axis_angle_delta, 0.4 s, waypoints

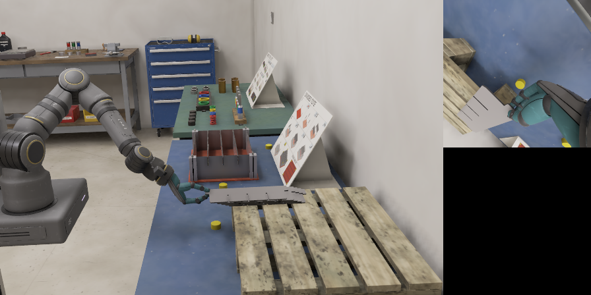R 557 25 893, 100 -2 0, 0 0 -100, 0, tips 13 33 104, 20 44 105, 5 44 105. Base. Camera 566 -1206 1444, 3 95 -32, 100 -4 -3

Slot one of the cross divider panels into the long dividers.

position: 0.0 1.1 0.2; rotation: 0.21 -0.02 0.98 4.4; thumb: 0.2 1.4 -0.6; index: -0.2 -0.7 -0.3; middle: -0.1 -0.7 -0.3
base: -0.1 0.0 0.0
